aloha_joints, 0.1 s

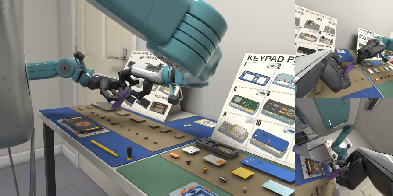R joints 62 25 -75 67 -32 71 59, 431 10 136, -9 74 -67, -53 53 66, 8, tips 18 31 106, 18 64 108, 6 43 74. L joints 15 35 -40 116 34 -33 67, 430 34 101, 1 -84 -54, -100 -1 0, 7, tips 17 -30 107, 19 -61 108, 6 -45 63. Torso joints 336. Base. Camera 33 -585 252, 62 77 -19, 78 -62 4
[0.266, 0.605, -0.694, 2.016, 0.600, -0.584, 1.168, 0.08, 0.017, -0.030, 0.107, 0.019, -0.061, 0.108, 0.006, -0.045, 0.063, 1.079, 0.430, -1.313, 1.163, -0.565, 1.241, 1.037, 0.08, 0.018, 0.031, 0.106, 0.018, 0.064, 0.108, 0.006, 0.043, 0.074, 0.336, 0.000, 0.000, 0.000]

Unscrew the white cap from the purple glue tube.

[0.266, 0.605, -0.695, 2.016, 0.601, -0.583, 1.167, 0.00, 0.018, -0.043, 0.101, 0.022, -0.043, 0.095, 0.006, -0.045, 0.064, 1.104, 0.466, -1.305, 1.190, -0.565, 1.278, 1.036, 0.08, 0.017, 0.030, 0.106, 0.017, 0.064, 0.108, 0.006, 0.044, 0.074, 0.336, 0.000, 0.000, 0.000]
